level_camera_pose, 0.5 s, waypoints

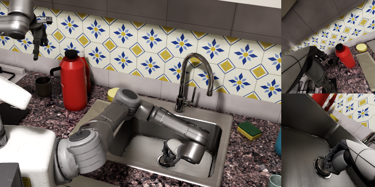R 158 1111 1142, -10 96 27, -42 -29 86, 1, tips 18 46 132, 25 52 133, 5 74 140, -11 54 131. L -366 605 1194, 0 100 0, 5 0 -100, 104, tips 9 10 133, 25 -112 135, 7 -113 135, -11 -113 131. Camera 1143, 2 55 83, 100 -3 0
R539778535490596527458471586001t500500500i500500500m500500500r500500500 L408651549500600500505500400104t500500500i500500500m500500500r500500500

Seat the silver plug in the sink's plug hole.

R539779536490596527457472586034t495475502i501527503m501510498r500526501 L408651548500600500505500400104
